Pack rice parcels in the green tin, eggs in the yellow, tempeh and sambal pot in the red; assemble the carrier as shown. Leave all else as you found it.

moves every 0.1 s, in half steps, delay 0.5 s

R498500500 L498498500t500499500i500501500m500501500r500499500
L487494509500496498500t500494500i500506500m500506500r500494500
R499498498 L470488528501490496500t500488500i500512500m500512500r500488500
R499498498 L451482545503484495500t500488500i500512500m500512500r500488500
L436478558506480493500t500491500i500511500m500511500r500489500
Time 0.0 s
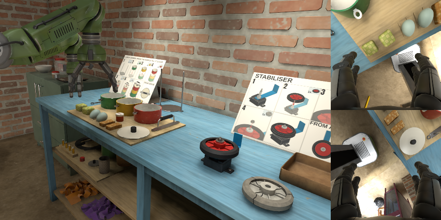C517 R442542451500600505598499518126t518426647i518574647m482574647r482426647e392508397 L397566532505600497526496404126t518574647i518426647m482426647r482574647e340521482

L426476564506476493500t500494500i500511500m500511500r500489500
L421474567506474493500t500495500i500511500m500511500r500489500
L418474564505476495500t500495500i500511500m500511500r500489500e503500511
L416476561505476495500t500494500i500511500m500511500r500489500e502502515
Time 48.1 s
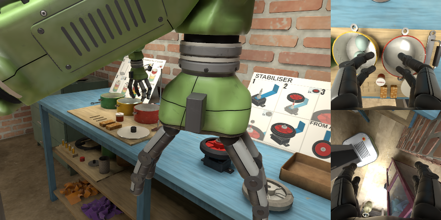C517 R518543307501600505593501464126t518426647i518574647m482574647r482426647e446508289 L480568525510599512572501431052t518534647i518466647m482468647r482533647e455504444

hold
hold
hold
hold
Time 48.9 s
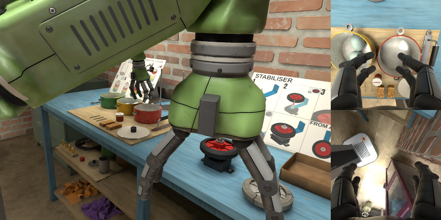C517 R517543308502600504593500464126t518426647i518574647m482574647r482426647e446508289 L479568526511599512572500431052t518534647i518466647m482468647r482533647e455504444

L446504420t500497500i500503500m500502500r500498500
L439508414498500501500t500497499i500503499m500503499r500497499
L439508416t500492498i500510498m500510498r500490498
L439508416t500497500i500504500m500503500r500497500
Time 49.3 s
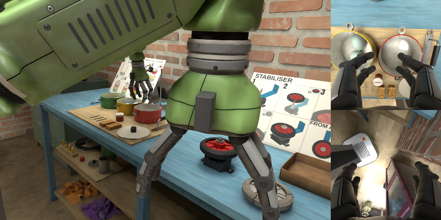C517 R516542310502600504593499464126t518426647i518574647m482574647r482426647e446508289 L476569525511599511572500431051t518533647i518466647m482468647r482533647e453507440

L439508416t500494499i500509499m500508499r500491499
L446506422t500504501i500496501m500495501r500504501
L453504432496502501500m500495501
L467502452i500494501r500506501
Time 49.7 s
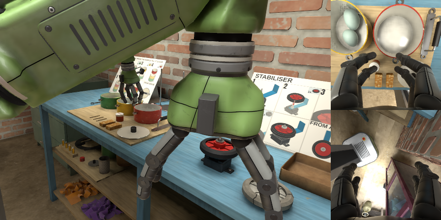C517 R516542309502600504593500464126t518426647i518574647m482574647r482426647e446508289 L465570508511599512572501431042t518529646i518471646m482472646r482529646e447514423

L479502470498500501500
L489502487
hold
hold
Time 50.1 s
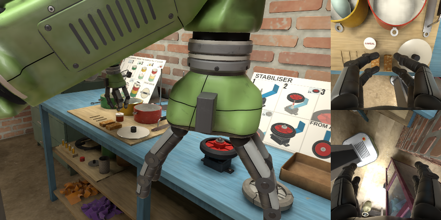C517 R516542309502600504593499464126t518426647i518574647m482574647r482426647e446508289 L452571490511599511572500430036t518527646i518475646m482475646r482525646e443517407

hold
L499518496
L499540496e501520496
Re500500500 L501554496e501526496
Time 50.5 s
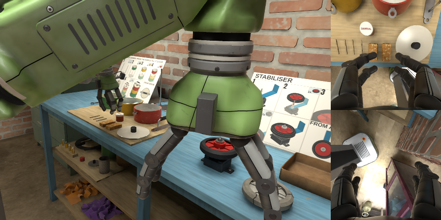C517 R516542309502600504593499464126t518426647i518574647m482574647r482426647e446508289 L449572487510599510572500430041t518528646i518472647m482472646r482528646e443517404

L500556498
L500550498
L499542498
L499532498502502500500
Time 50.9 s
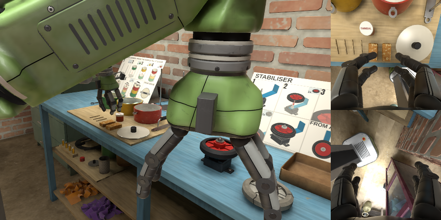C517 R516542309502600504593499464126t518426647i518574647m482574647r482426647e446508289 L449576486510599510572500430041t518529646i518472647m482472646r482528646e443519403

L499524498
L500514498500500500500
hold
hold
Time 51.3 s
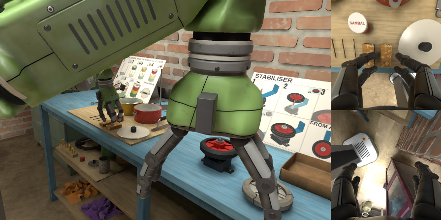C517 R516542309502600504593499464126t518426647i518574647m482574647r482426647e446508289 L449587486510599509572499430041t518529646i518472647m482472646r482528646e443523403

hold
hold
L498500500
hold
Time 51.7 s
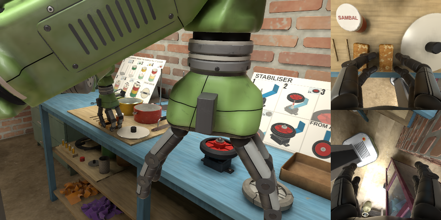C517 R516542309502600504593499464126t518426647i518574647m482574647r482426647e446508289 L449591486510599510571500430041t518529646i518472647m482472646r482528646e443524403

hold
Lt500498500i500503500m500502500r500498500
Lt500492500i500508500m500508500r500492500
Lt500499500i500502500m500502500r500498500
Lt500495499i500507498m500507498r500492498
Lt500494499i500509498m500509498r500491498
L500500500t500493499i500509498r500491498
hold
Lt500497499i500505499m500505499r500494499
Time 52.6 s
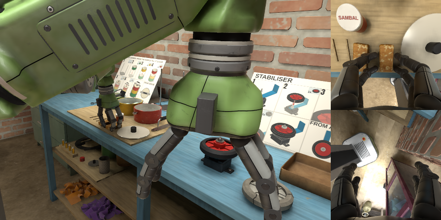C517 R516542309502600504593499464126t518426647i518574647m482574647r482426647e446508289 L449591486510599510571500430032t518525646i518476647m482476646r482525646e443524403

L499496498t500498499i500504499m500503499r500496499
L499478498i500503499
L500456500r500497499
L500436500
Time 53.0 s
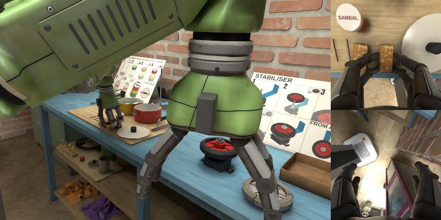C517 R516542309502600504593499464126t518426647i518574647m482574647r482426647e446508289 L449591486510599510571500430026t518521646i518480646m482479646r482521646e443524404

L502426500i500503499m500503499
L517424515t500497499i500504499m500504499r500496499
L535434532500500500500i500505499m500505499r500495499
L553458551i500504499m500504499r500496499
L567480562t500499499i500502499m500503499r500497499
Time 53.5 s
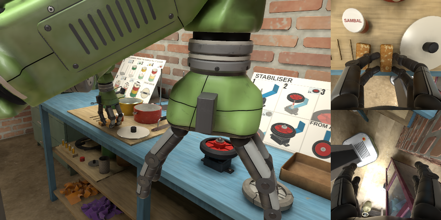C517 R516542309502600504593499464126t518426647i518574647m482574647r482426647e446508289 L449583486510599510571500430025t518521646i518480646m482479646r482521646e443521403

L573490568i500503499
L575492569t500498500m500504499r500496499
L573492568t500497500i500504499r500495499
L572490566i500505499m500505499
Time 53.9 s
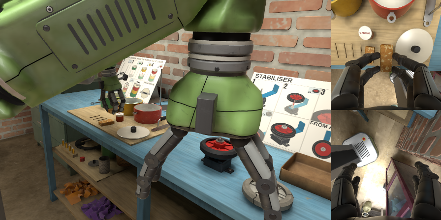C517 R516542309502600504593499464126t518426647i518574647m482574647r482426647e446508289 L456570493509599510571500430025t518521646i518480646m482480645r482521646e444516410

L569490563
L564492558
L548492545
L533494531t500497499
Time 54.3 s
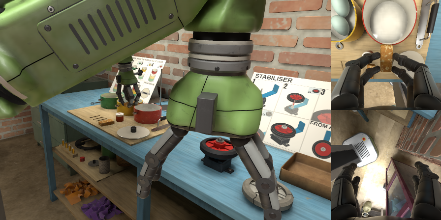C517 R516542309502600504593499464126t518426647i518574647m482574647r482426647e446508289 L472569508509599509571500430025t518521646i518480646m482480645r482521646e451511426

L515496514
Lr500495498
Lt500498499i500503499m500503499r500496499
Lt500499499i500501499m500502499r500497499
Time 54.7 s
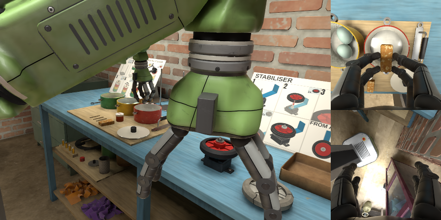C517 R516542309502600504593499464126t518426647i518574647m482574647r482426647e446508289 L485567519509599509571500430024t518521646i518481646m482481646r482521646e458504440

hold
Lt500499500
L499512498r500498499
L499536498500498500500
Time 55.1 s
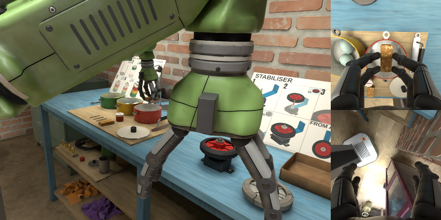C517 R516542309502600504593499464126t518426647i518574647m482574647r482426647e446508289 L488567522509599510571500430024t518521646i518481646m482481646r482520646e459503442

L500556498
L500562500r500496499
L501558502502500499500t500497499i500504499m500504499r500495499
L501552502
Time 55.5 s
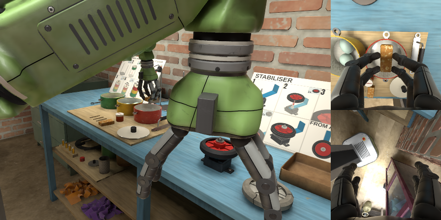C517 R516542309502600504593499464126t518426647i518574647m482574647r482426647e446508289 L488568522510599510571500430025t518521646i518480645m482480645r482521646e459504442

L501540502i500505499m500505499r500494499
L501528502
L500516500
Li500503500m500504499r500496499
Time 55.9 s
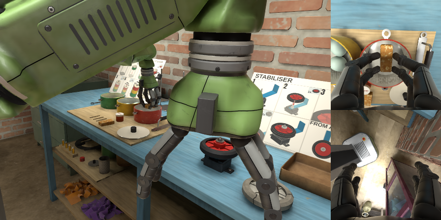C517 R516542309502600504593499464126t518426647i518574647m482574647r482426647e446508289 L488579522509599509572500431025t518521646i518480645m482480645r482521646e460507443

Lt500499500i500501500m500502500r500498499
hold
Li500502499
L498498500m500503499
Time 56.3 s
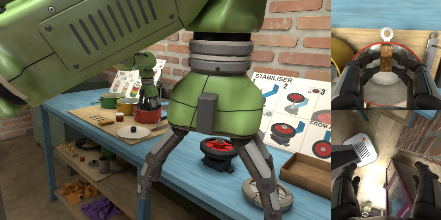C517 R516542309502600504593499464126t518426647i518574647m482574647r482426647e446508289 L489588523510599510572500430024t518521646i518481645m482480646r482520646e461508445

Lt500504500i500498500m500498500r500502500
Lt500503500
Lt500503499
Lt500503499m500498499r500502499
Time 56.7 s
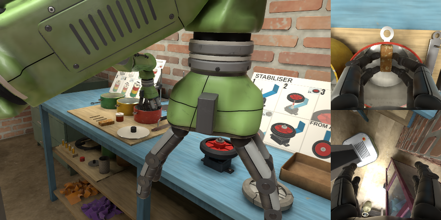C517 R516542309502600504593499464126t518426647i518574647m482574647r482426647e446508289 L489588523510599510572500431025t518521646i518480646m482480646r482521646e460508445

Li500498500m500498500r500502500
Lt500504500m500497500r500503500
hold
hold
hold
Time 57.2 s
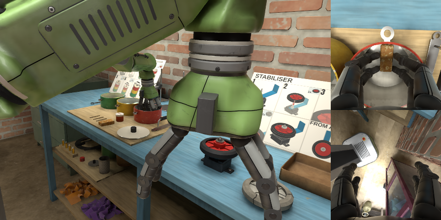C517 R516542309502600504593499464126t518426647i518574647m482574647r482426647e446508289 L489588523510599511572500431030t518525645i518479646m482478646r482523646e460508445

hold
L497474495
L496452493e497498489
L494438492t500499501i500497500m500498500r500502500e495496488
L490436491i500497500e496492491
L480434489t500499501i500496501m500498501r500502501
L464442478i500497501
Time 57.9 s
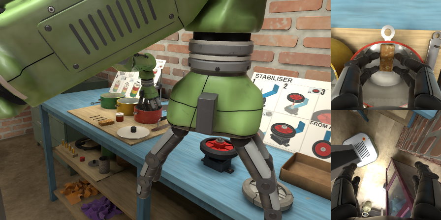C517 R516542309502600504593499464126t518426647i518574647m482574647r482426647e446508289 L489587523510599510572500430034t518528645i518478646m482475646r482526646e460508444

L439466464
L415492452
L403506444i500499500
L401506444
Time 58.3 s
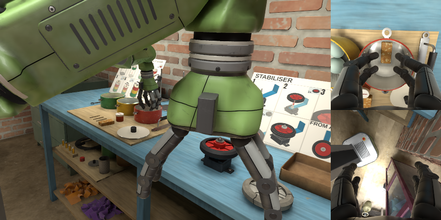C517 R516542309502600504593499464126t518426647i518574647m482574647r482426647e445508289 L488575522510599511572500431036t518527646i518475646m482473646r482527646e458507440

L403506444t500501500
L405508445
L407508445
L414506449
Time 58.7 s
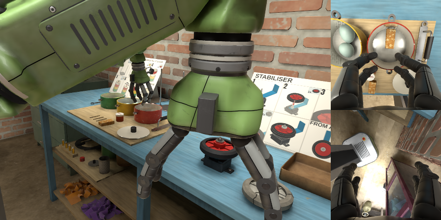C517 R516542309502600504593499464126t518426647i518574647m482574647r482426647e446508289 L474570514510599511572501431038t518527646i518473647m482472647r482528647e451511430

L432504460
L452504471
L475502485
hold
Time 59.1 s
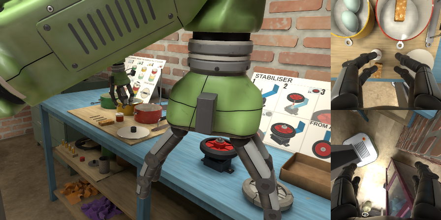C517 R516542309502600504593499464126t518426647i518574647m482574647r482426647e446508289 L451571501510599511572500431039t518528646i518472647m482472647r482528647e443515418

hold
hold
L494518500500508502500t500502500i500497500m500497500r500502500e499512506
L489540503498516501500e497518512
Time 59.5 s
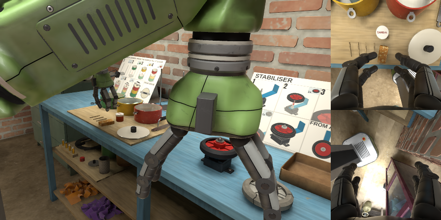C517 R516542309502600504593499464126t518426647i518574647m482574647r482426647e446508289 L441572495510599511572500431040t518528646i518472647m482472647r482528647e441516412

Re500500500 L489554503498518500500e495522513
L490554506500518500500
L491550502500514500500r500501500
L494542500
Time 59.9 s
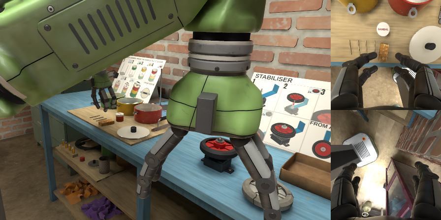C517 R516542309502600504593499464126t518426647i518574647m482574647r482426647e446508289 L440572496510599511571500430040t518528646i518472647m482472647r482528647e440517413

L499532498502502500500
L500524498
L500514498
hold
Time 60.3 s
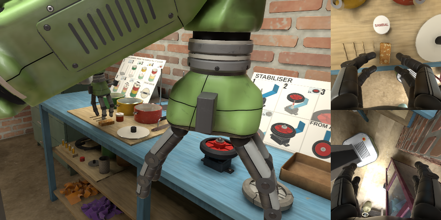C517 R516542309502600504593499464126t518426647i518574647m482574647r482426647e446508289 L438585497511599507561499421044t518530646i518470647m482470647r482530647e440521416

hold
Lt500497500i500503500m500503500r500497500
Lt500492500i500509500m500508500r500492500
Lt500488500i500512500m500512500r500488500
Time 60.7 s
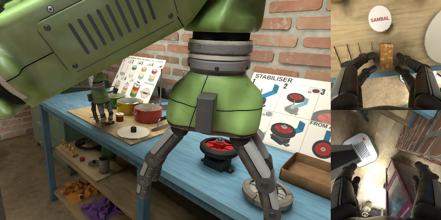C517 R516542309502600504593499464126t518426647i518574647m482574647r482426647e446508289 L438590497511599508560500420044t518530646i518470647m482470647r482530647e440523416

Lt500498499i500504499m500504499r500497499
Lt500495499i500509498m500509498r500491498
Lt500495498i500509497
Lm500508498r500492498
hold
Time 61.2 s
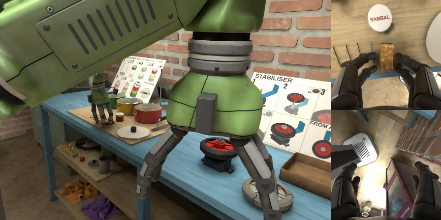C517 R516542309502600504593499464126t518426647i518574647m482574647r482426647e446508289 L438591497510599508560500420035t518525647i518474647m482473647r482527647e440523416

L499496498
L499476498m500505499
L500452498502500499500
L500432498
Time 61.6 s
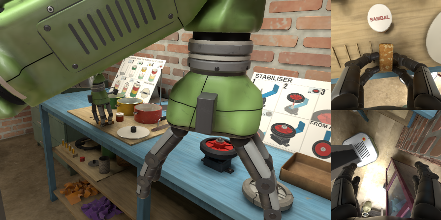C517 R516542309502600504593499464126t518426647i518574647m482574647r482426647e446508289 L438591497511599508560500420026t518521646i518479646m482480646r482522646e440523416

L504422499
L526424513500496500500
L551438525498494500500
L575460538498494500500
L588482545498494500500
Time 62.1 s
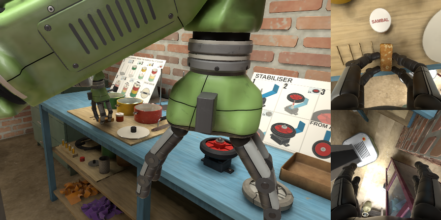C517 R516542309502600504593499464126t518426647i518574647m482574647r482426647e446508289 L438584497511599509560500420024t518520646i518480646m482480646r482521646e440520414

L593492546500492498500
L595492547500492498500
L595490547502492499500
L593488546502492499500
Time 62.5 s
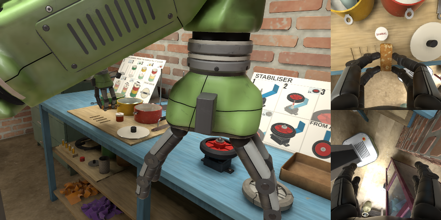C517 R516542309502600504593499464126t518426647i518574647m482574647r482426647e446508289 L445570500511599509563500422024t518520646i518480646m482481646r482521646e442515419

L588490543502492499500i500505499
L580492541502492500500e540478547
L564494531e533482539
Re502498500 L544494522502496499500e524488527
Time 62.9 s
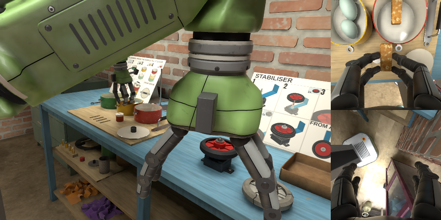C517 R516542309502600504593499464126t518426647i518574647m482574647r482426647e446508289 L466569511510599509567499426024t518520646i518480646m482481646r482520646e450510430

L522494510
hold
L497498497
L496498499
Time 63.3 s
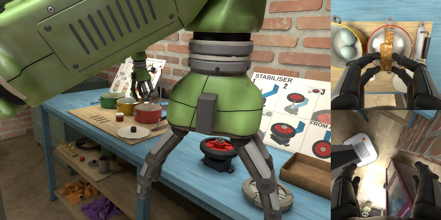C517 R516542309502600504593499464126t518426647i518574647m482574647r482426647e446509289 L485567520509599509571500430024t518520646i518480646m482481646r482520646e458505440

L498502500
L500518500
L500536500
L500548500
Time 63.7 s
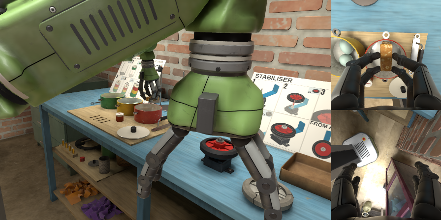C517 R516542309502600504593500464126t518426647i518574647m482574647r482426647e446508289 L489567522509599510572500430024t518520646i518481646m482481646r482520645e460504442

L500550502500502498500
L501546502
L501534502
L500524498i500505498
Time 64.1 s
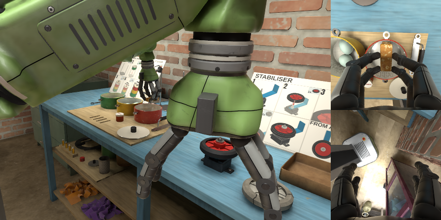C517 R516542309502600504593499464126t518426647i518574647m482574647r482426647e446508289 L489570522510599510572500430024t518520646i518481646m482481646r482520645e460505442

L500516498
L499508498
hold
L498498500
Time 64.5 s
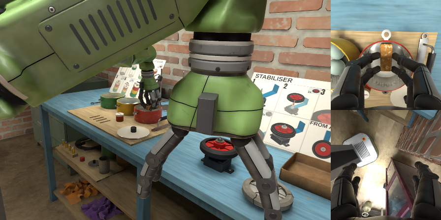C517 R516542309502600504593499464126t518426647i518574647m482574647r482426647e446508289 L489580523510599510571499430024t518520646i518481646m482481646r482520645e460507444

hold
Lt500503500i500498500m500498500r500502500
Lt500503499
Lt500502499
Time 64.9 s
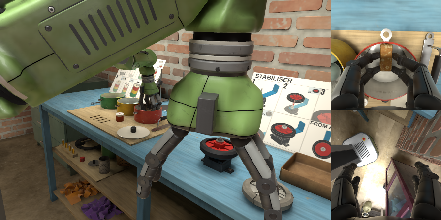C517 R516542309502600504593499464126t518426647i518574647m482574647r482426647e446508289 L490584523510599510571500430023t518520646i518481646m482481646r482520645e460508444

Lt500503500i500498500m500498500r500502500
Lt500504501r500502500
Li500498500m500498500r500502500
Li500498500m500498500r500502500
Li500498500m500498500r500503500
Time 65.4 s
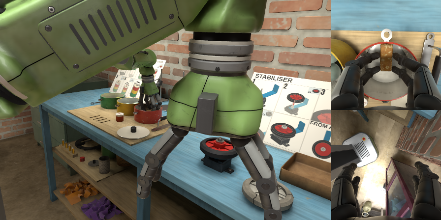C517 R516542309502600504593499464126t518426647i518574647m482574647r482426647e446508289 L490584523511599510571500430028t518523645i518479646m482479646r482523646e460508444

Lt500501500i500497500m500497500
Li500497500m500496500
Li500497501m500497501r500501501
Lt500501501
Lr500501501
hold
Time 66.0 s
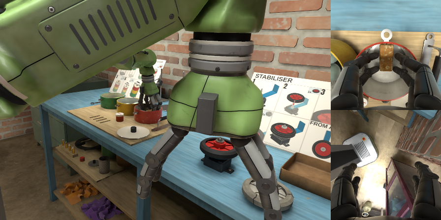C517 R516542309502600504593499464126t518426647i518574647m482574647r482426647e446508289 L490584523511599510571500430036t518527646i518475646m482475646r482527646e460508444

hold
L499496498
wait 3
L495476495
L493454494
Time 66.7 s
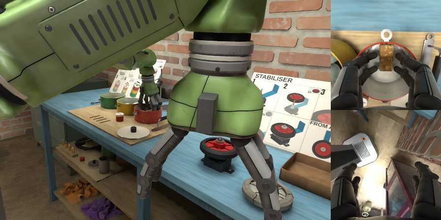C517 R516542309502600504593499464126t518426647i518574647m482574647r482426647e446508289 L490584523511599510571500430040t518528647i518473647m482472647r482528647e460508444

L491438494
L487434493
L461452490498498501500
L430478484498496501500
L410498479498496500500
